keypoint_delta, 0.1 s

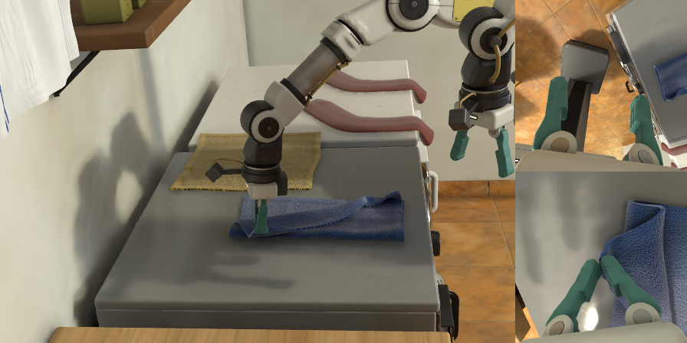R -55 669 1173, -10 99 -9, -14 7 99, 2. L 290 497 1014, 0 100 0, -60 0 80, 72. Camera 1566, -4 43 90, 100 9 0

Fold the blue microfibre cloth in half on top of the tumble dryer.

R498485534499496484501498474 L500500500500500500500500500
